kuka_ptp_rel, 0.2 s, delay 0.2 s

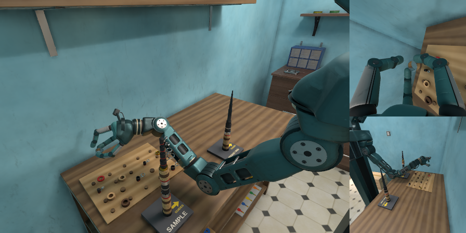R joints 1 35 92 75 -53 127, 684 177 185, 56 67 -48, -28 -39 -87, 28, tips 0 -20 150, 20 12 152, -20 12 151. Torso joints 490. Base. Camera 110 446 625, 53 -69 -49, -80 -60 -3

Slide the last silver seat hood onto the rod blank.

PTP_REL {A1 4.40, A2 -0.15, A3 6.67, A4 2.96, A5 -4.55, A6 3.37}
GRIP(13.0)
